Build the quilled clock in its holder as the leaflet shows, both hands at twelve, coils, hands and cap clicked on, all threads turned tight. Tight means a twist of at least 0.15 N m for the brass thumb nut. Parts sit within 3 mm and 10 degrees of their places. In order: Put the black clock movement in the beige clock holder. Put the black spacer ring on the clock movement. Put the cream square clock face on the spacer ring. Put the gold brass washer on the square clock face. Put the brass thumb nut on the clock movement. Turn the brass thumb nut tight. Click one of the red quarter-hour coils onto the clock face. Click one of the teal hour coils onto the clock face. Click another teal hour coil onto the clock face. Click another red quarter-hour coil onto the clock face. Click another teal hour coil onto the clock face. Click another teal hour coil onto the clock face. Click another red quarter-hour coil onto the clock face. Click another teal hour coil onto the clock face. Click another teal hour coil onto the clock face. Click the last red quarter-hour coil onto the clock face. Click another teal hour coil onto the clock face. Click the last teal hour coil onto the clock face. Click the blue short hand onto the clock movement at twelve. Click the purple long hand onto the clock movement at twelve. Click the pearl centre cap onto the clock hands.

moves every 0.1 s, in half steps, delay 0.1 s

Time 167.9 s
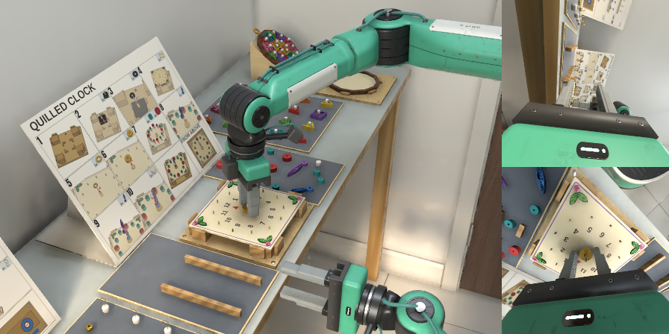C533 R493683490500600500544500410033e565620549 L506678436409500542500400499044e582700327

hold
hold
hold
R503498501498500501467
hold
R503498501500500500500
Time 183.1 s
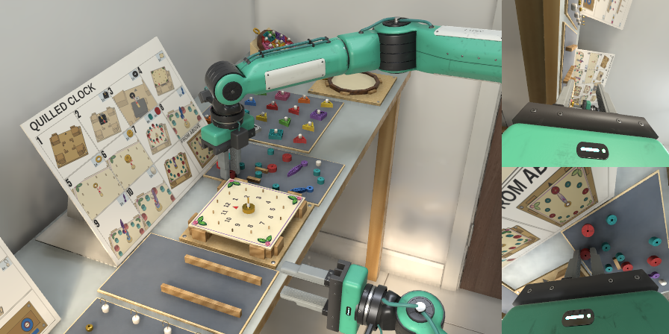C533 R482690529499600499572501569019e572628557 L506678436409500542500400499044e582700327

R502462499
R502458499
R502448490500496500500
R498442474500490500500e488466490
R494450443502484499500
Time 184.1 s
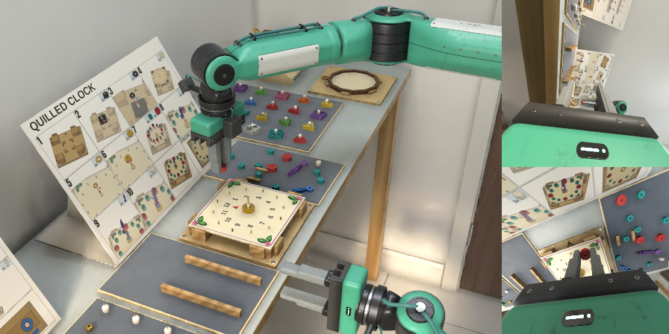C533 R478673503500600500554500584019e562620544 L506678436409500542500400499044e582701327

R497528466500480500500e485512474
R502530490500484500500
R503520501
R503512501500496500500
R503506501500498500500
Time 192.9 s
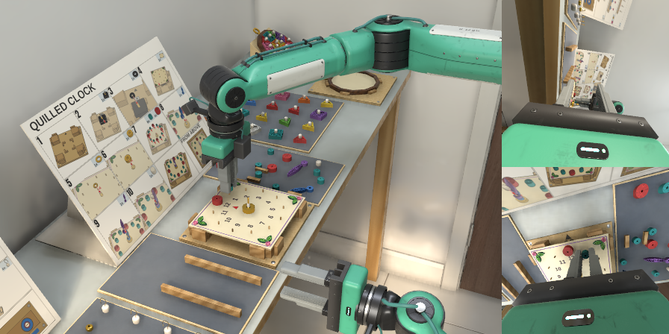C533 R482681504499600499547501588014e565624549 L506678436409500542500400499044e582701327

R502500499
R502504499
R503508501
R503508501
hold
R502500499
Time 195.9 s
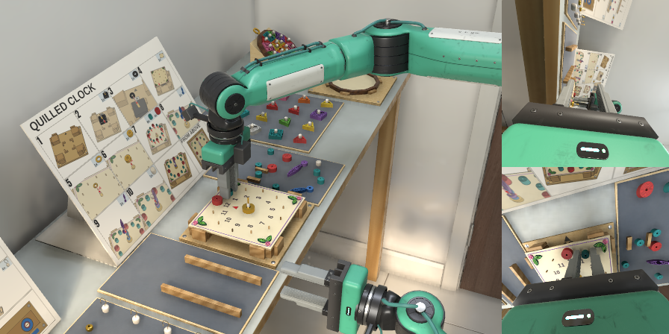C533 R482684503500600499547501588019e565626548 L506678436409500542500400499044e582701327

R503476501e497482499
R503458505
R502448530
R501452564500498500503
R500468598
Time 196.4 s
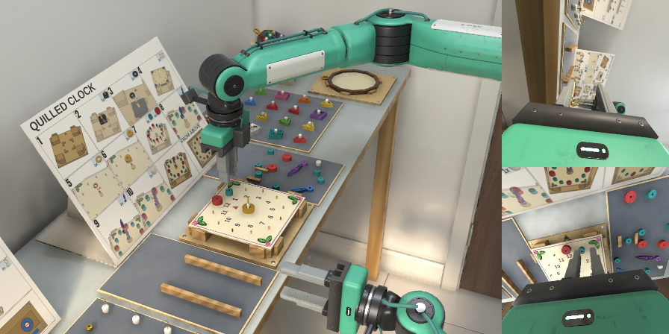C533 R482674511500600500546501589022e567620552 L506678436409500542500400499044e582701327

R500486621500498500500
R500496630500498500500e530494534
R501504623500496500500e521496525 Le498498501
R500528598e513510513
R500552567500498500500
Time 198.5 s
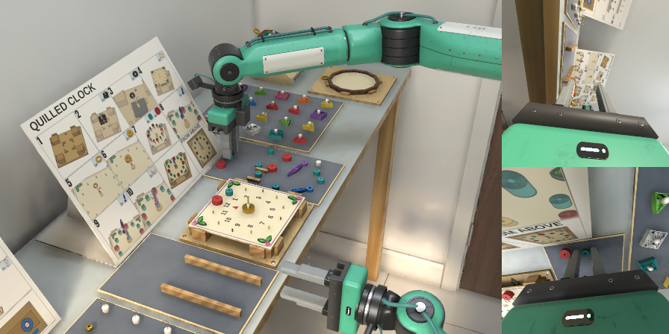C533 R482690548499600499542501591022e575627560 L506678436409500542500400499044e582701327

R502502499
hold
R502498499500500500478
hold
hold
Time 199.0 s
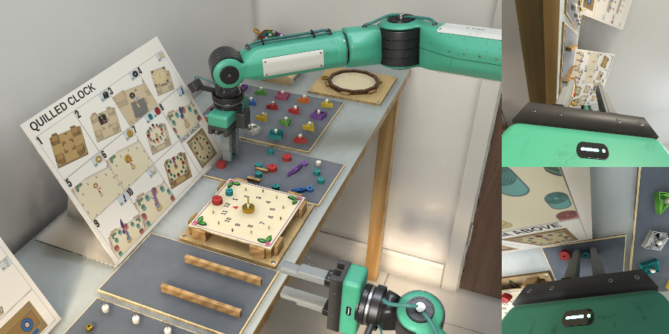C533 R481691547499600499542501591014e575627560 L506678436409500542500400499044e582701327

hold
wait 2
R503480501
R504456498
R505432484
R509422464e498462501
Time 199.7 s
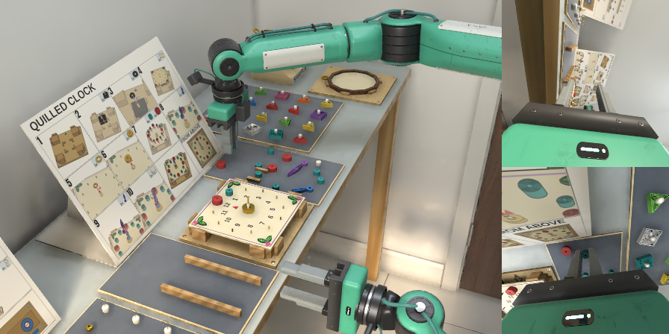C533 R482682546499600499542501591014e575624561 L506678436409500542500400499044e582701327

R518438428e497470499
R524460396e493482495 Le496502502
R527484379e484496486
R526496378e481500480
R525512389
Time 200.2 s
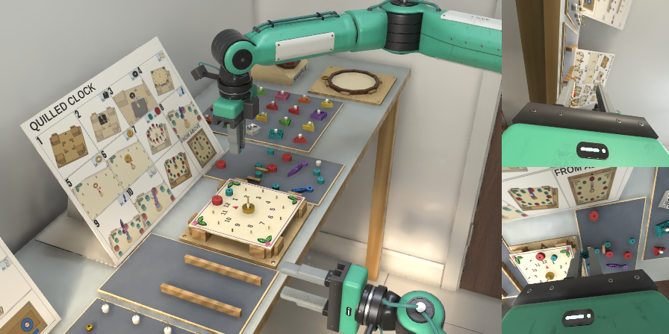C533 R488673519499600499542501591014e573619559 L506678436409500542500400499044e582701327

R523524411500500500500
R513532449
R504530485
R502522499
R503512501
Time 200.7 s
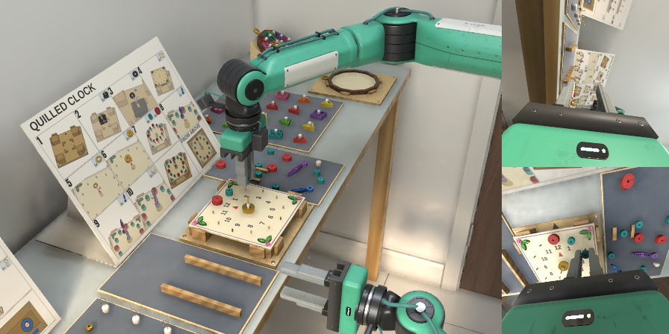C533 R491680507500600499542501591014e571623556 L506678436409500542500400499044e582701327

R503504501
R503502501
hold
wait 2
R502500499
R502504499
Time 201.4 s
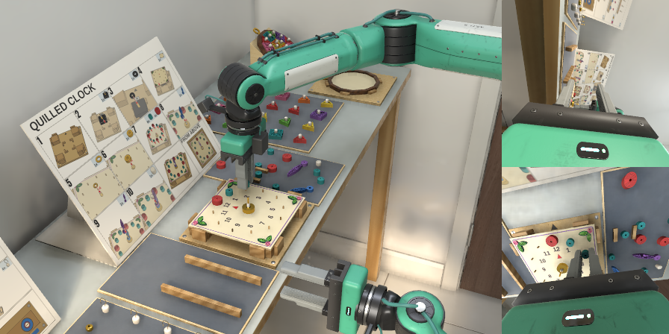C533 R491681507499600499542501591014e571624556 L506678436409500542500400499044e582701327

R502508499
R502508499
R502504499
hold
hold
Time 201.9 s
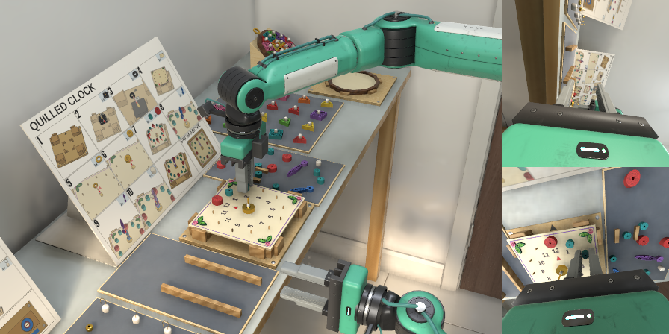C533 R491683506499600499542501591014e571625556 L506678436409500542500400499044e582701327

R502510499
R502520499
R503518501
R503518501
R503510501
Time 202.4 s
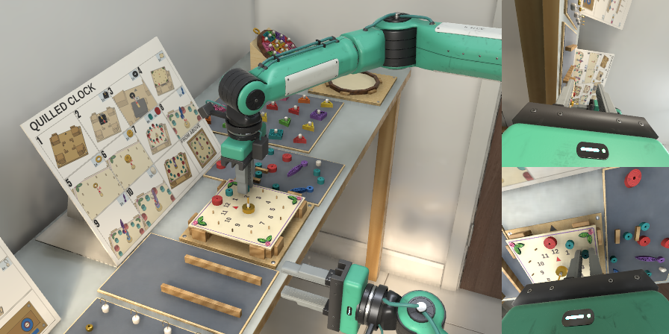C533 R491684506499600499542501591014e571626556 L507678436409500542500400499044e582701327

R503500501
R502496499
R502494499
R502494499500500500500
hold
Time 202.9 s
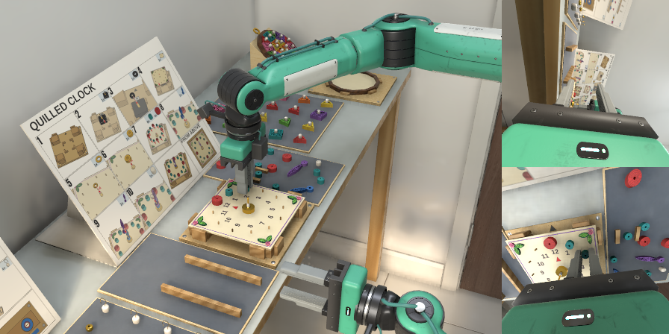C533 R490684506500600499542501591014e571625556 L506678436409500542500400499044e582701327

hold
R503496501
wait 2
R502500499
R502502499
hold
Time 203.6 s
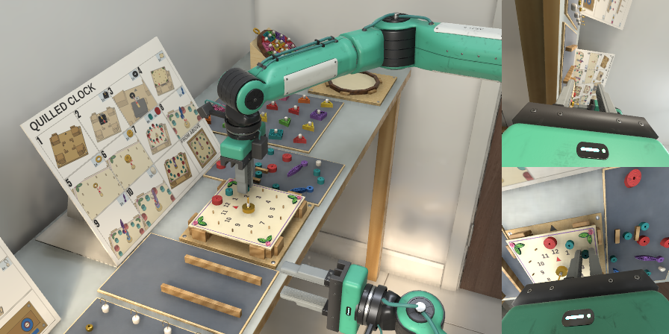C533 R490684506500600499542501591014e571626556 L506678436409500542500400499044e582701327

R503498501500500500510
R503498501500500500505
R503496501
R502478499
R499458503e497478499
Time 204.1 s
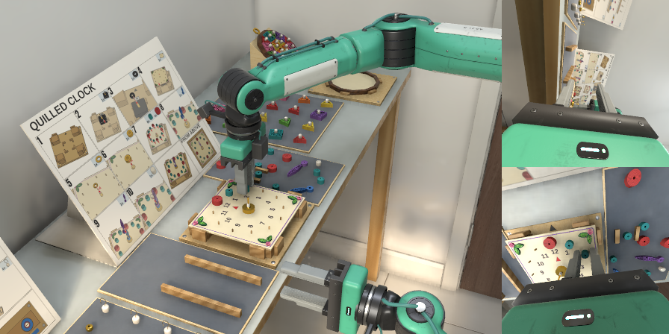C533 R490682506500600499542501591019e571625556 L506678436409500542500400499044e582701327

R495450521e499470503
R486452543500500500509
R471466572
R461482593
R460498600
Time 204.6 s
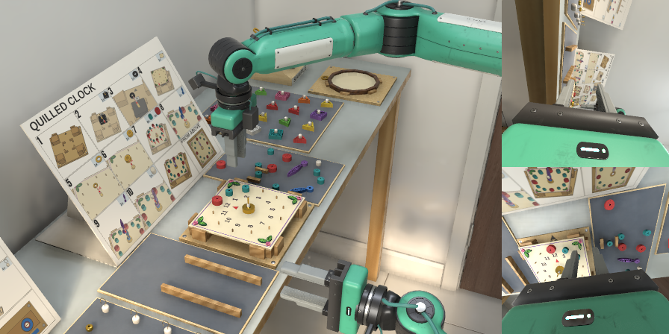C533 R484672521500600499542501591028e571619557 L506678436409500542500400499044e582701327

R461508597
R470530575
R481550547501500502500e491520487
R492550524e496518491
R499534507
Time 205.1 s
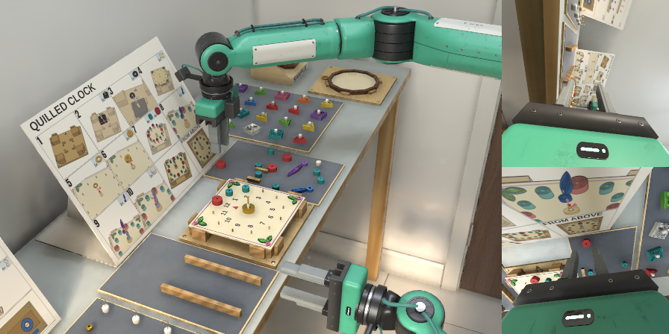C533 R476681539500600499542501591028e569622554 L506678436409500542500400499044e582701327

R502520499
R502512499
R502508499
hold
hold
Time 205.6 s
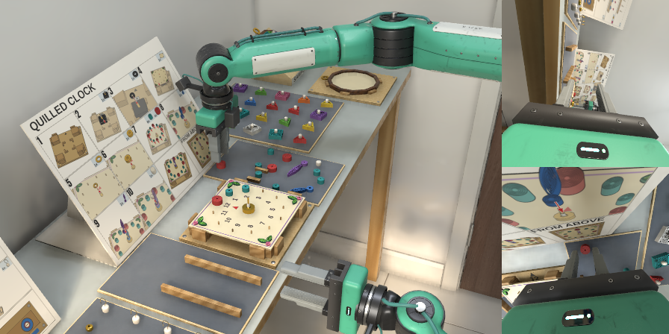C533 R476685539499600499542501591028e569624554 L506678436409500542500400499044e582701327

hold
hold
R502510499
R502522499
R502522499
R502514499
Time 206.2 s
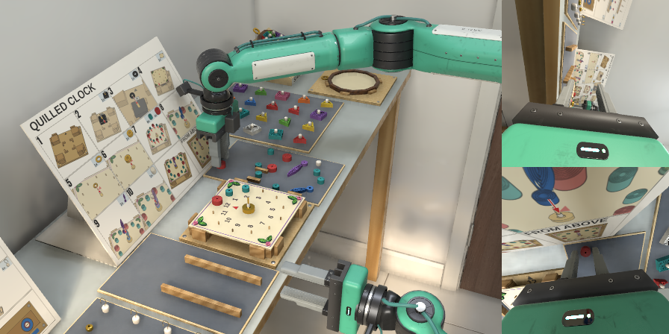C533 R476689539499600499542501591028e569626553 L506678436409500542500400499044e582701327

R504506498
R504502498
hold
R503498501498500501472
hold
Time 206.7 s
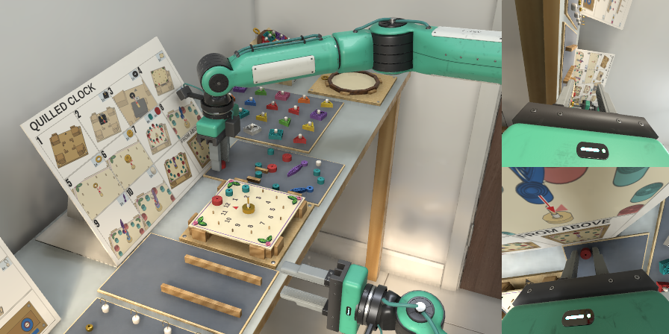C533 R476690539499600499542501591027e569627553 L506678436409500542500400499044e582701327

hold
hold
R502498499
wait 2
R502478499
R503456496
R512436488
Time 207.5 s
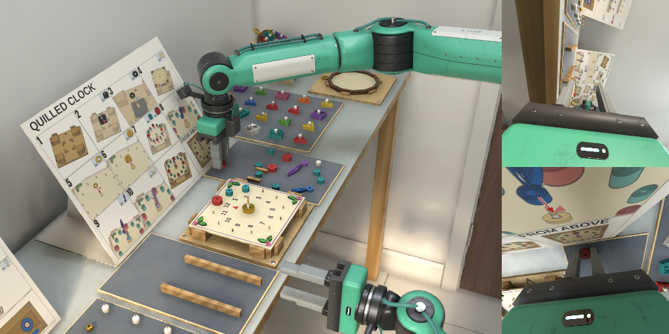C533 R476687539499600499542502591020e569625554 L506678436409500542500400499044e582701327

R521424474
R541438444e515468522
R559462412
R571482400
R570496398499500498500
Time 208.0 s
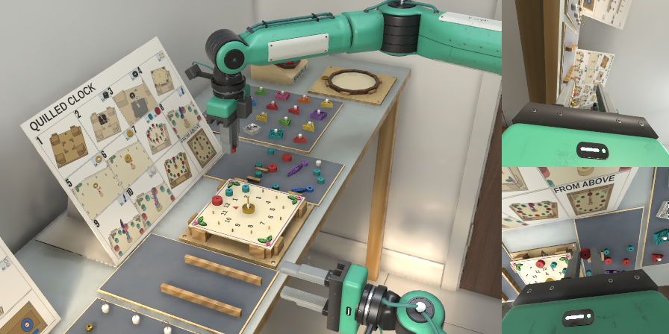C533 R487673523498600499542501591020e575619561 L506678436409500542500400499044e582701327

R562514409e504512503
R550526426e499512498
R531532455499500498500
R511530486
R502522499
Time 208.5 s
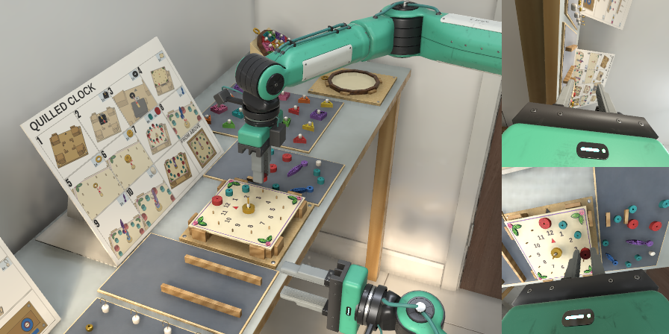C533 R499678505500600499542501591020e575623561 L506678436409500542500400499044e582701327

R503514501
R502506499
R502502499
hold
hold
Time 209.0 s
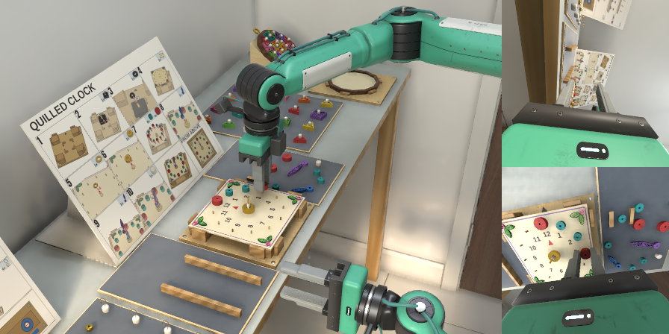C533 R499681505500600499542501591020e575624561 L506678436409500542500400499044e582701327

hold
R503500501
R502504499
R502506499502500499500
R502508499
hold
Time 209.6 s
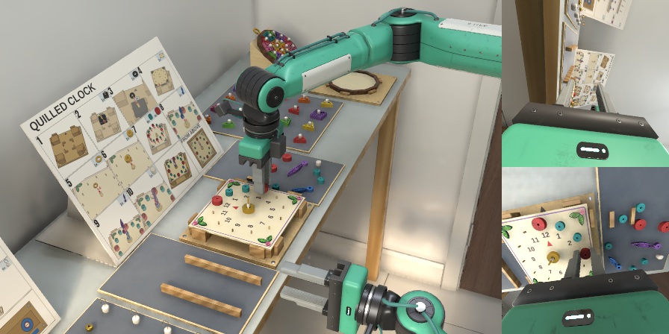C533 R499683505500600500542500591020e575625560 L506678436409500542500400499044e582701327

hold
hold
R503510501
R503520501
R503520501
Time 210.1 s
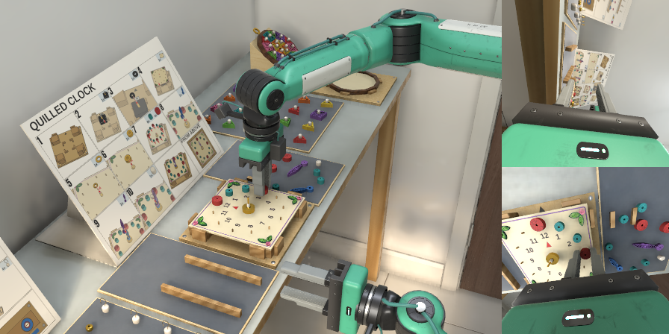C533 R499684505500600500542500591020e575625560 L507678436409500542500400499044e582701327

R502520499
R502510499
R502500499
R502494499
hold
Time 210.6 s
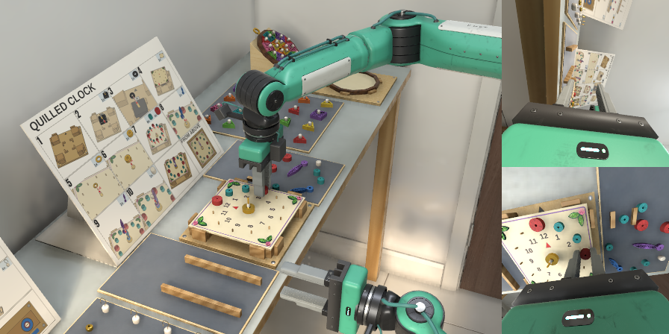C533 R499684505500600500542500591020e575626560 L506678436409500542500400499044e582701327

R502494499
hold
hold
R502496499
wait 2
R502500499
R502502499
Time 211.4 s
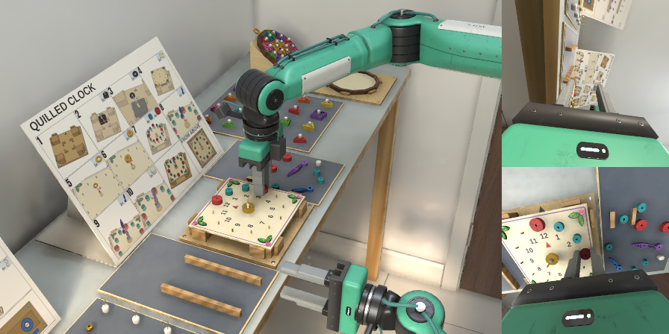C533 R499683505500600500542500591020e575625560 L506678436409500542500400499044e582701327

hold
R502500499498500501510
R502498499500500500505
hold
hold
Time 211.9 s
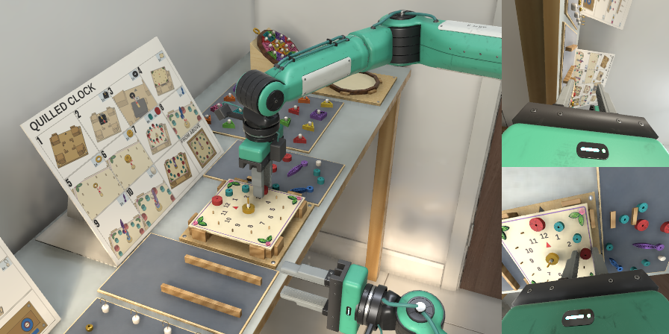C533 R499684505500600500542500591025e575626560 L506678436409500542500400499044e582701327

R503496501
R503478501
R505460502
R523452511498502501500e516476519
R545454522498506501497e533474535
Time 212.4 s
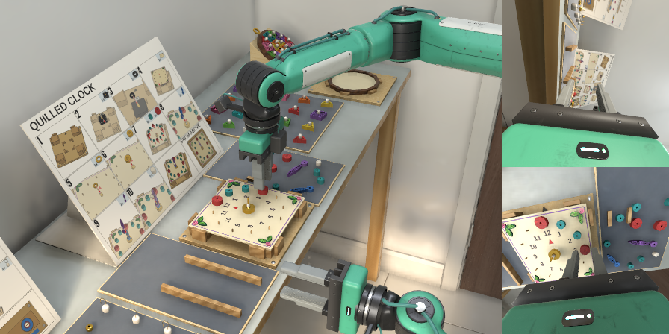C533 R501677506500600499542501591025e576622562 L506678436409500542500400499044e582701327

R571468539500508500500
R591486549500508500500
R600498553500510500500
R598508549499510498500
R574532537499510498500
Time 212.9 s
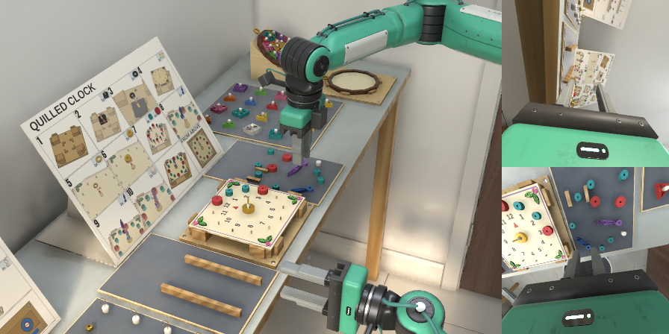C533 R524673518499600499550501587022e597621578 L506678436409500542500400499044e582701327

R548552525500510500500
R523550511500508500500e522520509
R508534503499506498500e505508502
R502520499
R502512499
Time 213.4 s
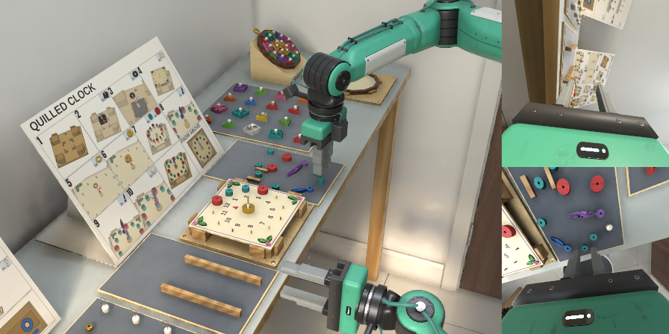C533 R531684522499600499556501583022e604625581 L506678436409500542500400499044e582701327

R502506499
R502502499
hold
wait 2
R499504498
R498508496501500502500
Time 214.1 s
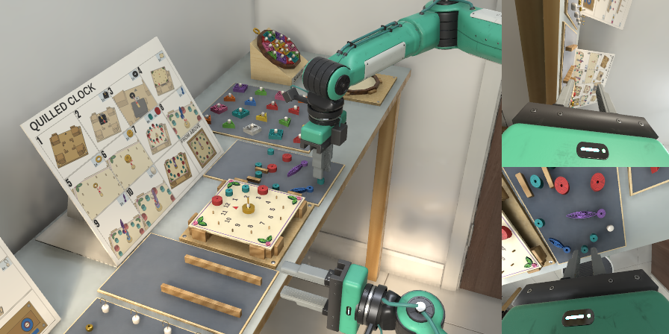C533 R530686522499600499556501583022e603626581 L506678436409500542500400499044e582701327

R499512498
R502514499
R502512499
R502510499
R502508499
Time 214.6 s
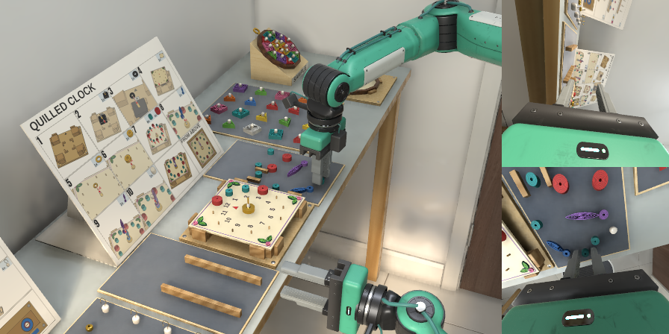C533 R530690522499600499556501583022e603628581 L506678436409500542500400499044e582701327

hold
hold
R501498497500500500478
hold
R500498500
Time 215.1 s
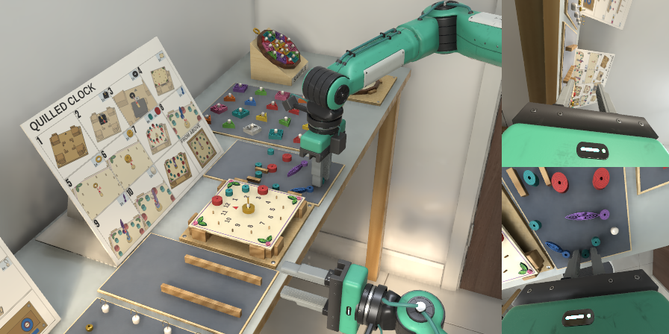C533 R530690521499600499556501583013e603628581 L506678436409500542500400499044e582701327

hold
hold
hold
R502478499
R501458497
R496442493
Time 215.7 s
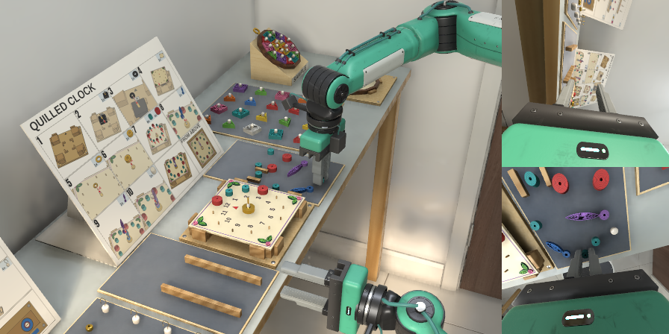C533 R530687522499600499556501583013e603626581 L506678436409500542500400499044e582701327

R486434485500496500500
R462440463500492500500
R439456441502492499500e422478456
R427476429502492499500e412480443
R424492428500490500500
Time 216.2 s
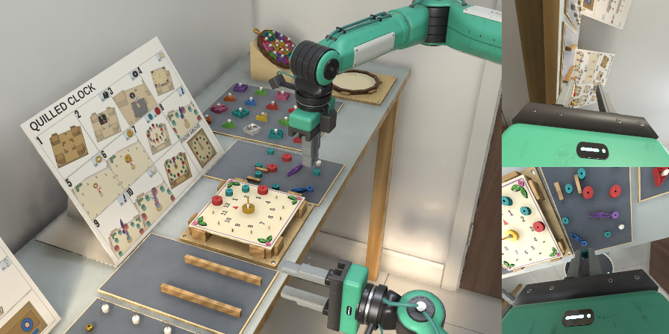C533 R520673512499600500551501586013e588620572 L506678436409500542500400499044e582701327

R434510439500490500500
R449522452501490502500
R474530475499492503500
R494530492498494501500
R503522501500496500500
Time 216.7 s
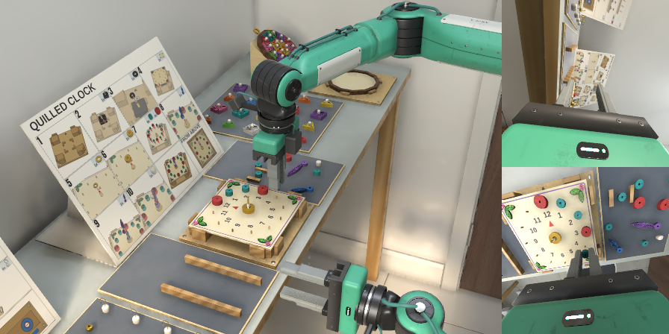C533 R506678499500600499544500590013e576623562 L506678436409500542500400499044e582701327

R503512501
R503506501
R503504501
hold
hold
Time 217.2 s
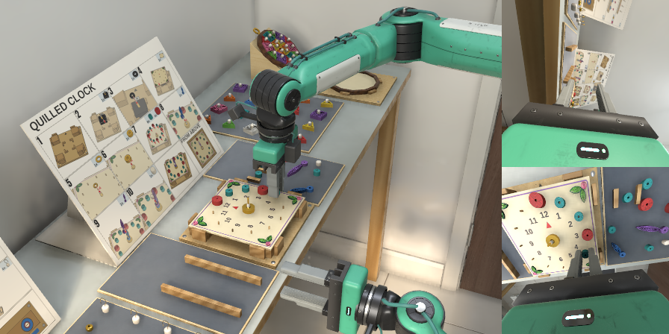C533 R506681499500600500542500591013e576625561 L506678436409500542500400499044e582701327

hold
R503500501
R503504501
R503508501
R502508499
R502504499
